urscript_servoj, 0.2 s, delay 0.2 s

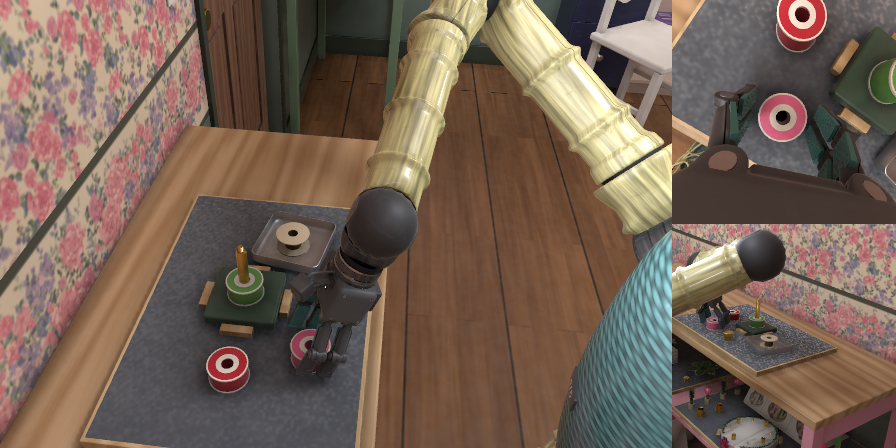R joints 124 29 71 129 -89 -61 -110, 566 64 49, 33 20 -92, 51 -86 -1, 74. Torso joints 418. Camera 380 549 730, 23 -72 -66, -95 -32 2
servoj([2.1705, 0.5037, 1.2389, 2.2533, -1.5547, -1.0689, -1.9168])
rq_move(86)
set_torso([0.418])

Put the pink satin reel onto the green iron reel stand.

servoj([2.1692, 0.5050, 1.2391, 2.2540, -1.5566, -1.0690, -1.9162])
rq_move(136)
